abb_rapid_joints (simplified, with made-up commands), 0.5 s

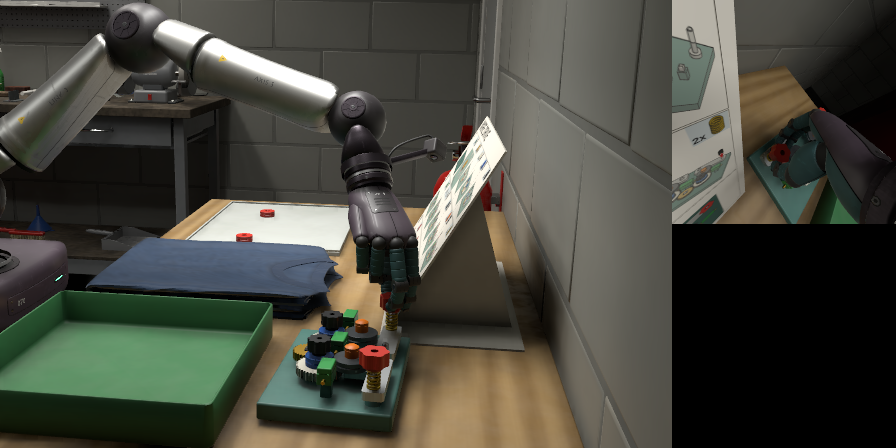R joints -14 49 -32 64 -10 54 67, 699 -125 85, 0 1 -100, 39 -92 -1, 24, tips 15 27 124, 24 65 125, 6 66 125, -10 41 57, -21 40 52. Torso joints 565. Base. Camera 734 -1093 412, -11 97 -24, 99 12 2
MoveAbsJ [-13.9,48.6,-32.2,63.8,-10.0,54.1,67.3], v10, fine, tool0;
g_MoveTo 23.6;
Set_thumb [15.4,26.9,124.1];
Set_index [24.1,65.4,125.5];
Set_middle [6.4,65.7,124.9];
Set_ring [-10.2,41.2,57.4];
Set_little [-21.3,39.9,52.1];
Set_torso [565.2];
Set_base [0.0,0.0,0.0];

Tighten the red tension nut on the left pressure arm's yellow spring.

MoveAbsJ [-14.9,54.8,-36.2,54.0,-8.0,68.7,80.7], v80, fine, tool0;
g_MoveTo 8.7;
Set_thumb [16.6,38.1,121.4];
Set_index [23.2,57.5,123.3];
Set_middle [6.3,61.5,123.6];
Set_ring [-10.0,42.4,55.5];
Set_little [-21.4,41.2,51.3];
